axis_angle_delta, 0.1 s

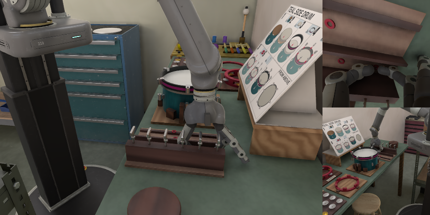R 673 154 5, 15 -13 -98, 75 66 3, 7, tips 0 -17 158, 30 110 169, 0 14 160, -30 111 168. Base. Camera 954 -342 468, -59 65 -47, 75 66 -2

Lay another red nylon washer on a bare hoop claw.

position: 0.0 0.0 0.2; gripper: 0.0; thumb: 0.0 0.3 -0.1; index: 0.0 -0.4 0.2; middle: 0.0 -0.5 -0.3; ring: 0.0 -0.5 0.3
base: 0.0 0.0 0.0
